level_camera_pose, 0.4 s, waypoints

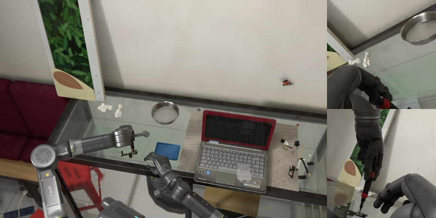R -134 1371 886, -62 57 53, -12 -74 66, 20, tips 15 29 125, 24 64 126, 6 64 125, -10 40 66, -21 39 60. L -214 1313 971, 4 100 8, 12 7 -99, 7, tips 14 -35 124, 27 -57 126, 6 -56 125, -10 -43 56, -22 -42 51. Camera 1422, -3 75 66, 100 5 0
R467843472438557553488426566020t500500500i500500500m500500500r500500500l500500500 L447828493504600508512507401007t500500500i500500500m500500500r500500500l500500500

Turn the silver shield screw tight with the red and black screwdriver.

R466843472438557553488426566020m501500500r500500501l501500500 L446828493506600507493507401000t507482493i494517493m500504498
